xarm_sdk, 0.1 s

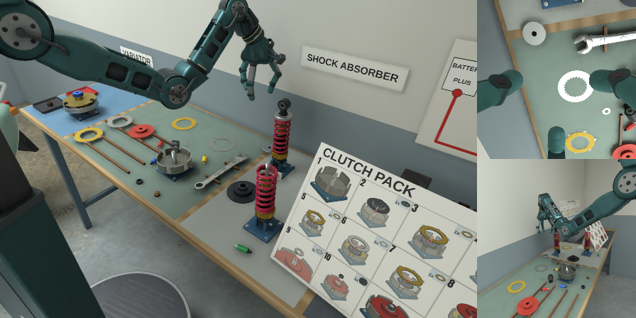R 539 -299 1036, -1 0 -100, -57 82 1, 69, tips 0 -43 152, 37 21 153, -37 21 152. Base. Camera -305 -619 1442, 73 33 -60, 41 -91 0
arm.set_servo_cartesian([539.0, -299.4, 1036.2, 179.6, -0.3, -145.3])
arm.set_gripper_position(400)
arm.move_thumb(0.0, -43.5, 152.4)
arm.move_index(37.0, 21.4, 152.7)
arm.move_middle(-37.2, 21.5, 152.4)
base.move(0.0, 0.0, 0.0)

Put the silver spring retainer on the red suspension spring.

arm.set_servo_cartesian([554.1, -319.7, 987.0, 180.1, 0.0, -141.3])
arm.set_gripper_position(401)
arm.move_thumb(0.0, -43.0, 152.4)
arm.move_index(37.3, 21.4, 152.7)
arm.move_middle(-37.4, 21.4, 152.5)
